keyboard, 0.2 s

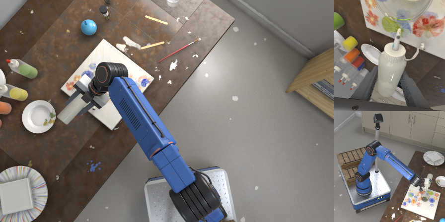R -381 1033 132, -69 63 -34, 67 40 -62, 53. Camera 1148, 0 99 11, 100 0 0

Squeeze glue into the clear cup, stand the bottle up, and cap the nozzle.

> d7 r12 w8 k6 j5 x2
